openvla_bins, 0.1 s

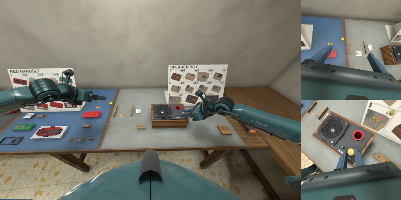R 201 79 586, -48 26 84, 68 -49 54, 21. L -297 -18 527, 19 6 98, 97 15 -20, 110. Base. Head 0 43. Camera 564, 0 -73 -68

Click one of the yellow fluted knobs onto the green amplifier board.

128 132 131 128 128 128 0 128 128 128 128 128 128 255 128 128 128 128 128
